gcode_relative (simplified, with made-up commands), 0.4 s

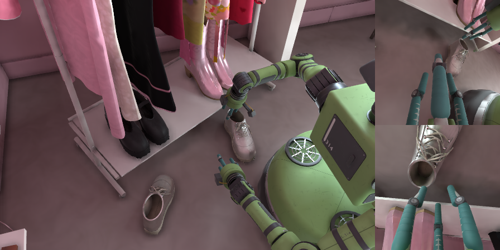R 265 -481 177, 5 -25 -97, 49 85 -19, 49. L 377 -237 176, -7 -87 -49, -50 -39 77, 49. Camera 713 443 1294, -17 -62 -77, -96 27 0

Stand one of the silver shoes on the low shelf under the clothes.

T1 G91 G1 X0.0 Y0.0 Z-21.3
T2 G91 G1 X-0.1 Y0.0 Z-20.9
